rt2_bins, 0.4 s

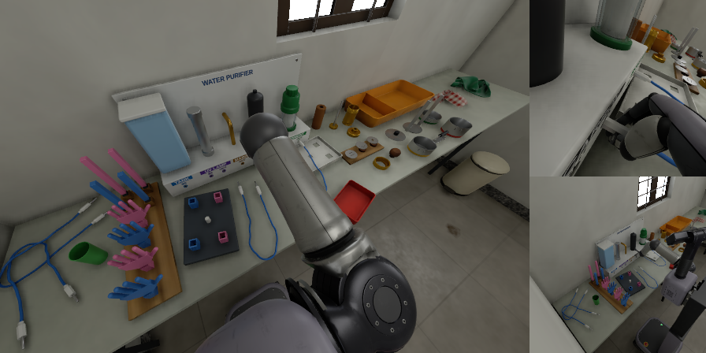R 594 -344 25, 47 -1 -88, -2 -100 0, 0, tips 8 38 100, 15 39 102, 6 39 51, -8 36 47. Base. Head -29 53. Camera 109 -37 624, 53 -29 -80, -48 -87 0

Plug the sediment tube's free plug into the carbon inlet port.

0 116 128 127 127 123 128 255 128 128 128 128 128 128 128 128 128 128 128 128 128 128 128 128 128
